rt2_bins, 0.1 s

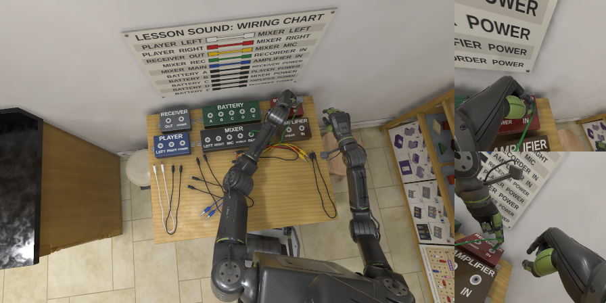R 655 -109 977, 58 21 -78, 75 24 62, 6, tips 15 32 124, 15 62 126, 6 43 74, -10 40 66, -22 39 60. L 730 -6 925, 20 -72 -66, -91 -39 15, 0, tips 11 -42 125, 16 -53 126, 7 -45 65, -10 -42 58, -22 -41 52. Base. Camera 239 246 1965, 21 3 -98, 13 -99 0

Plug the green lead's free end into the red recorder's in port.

0 128 128 128 128 128 128 240 128 128 128 128 128 128 128 128 128 128 128 128 128 128 128 128 129 128 139 125 126 255 128 128 128 128 128 128 128 128 128 128 128 128 128 128 128 128 128 128
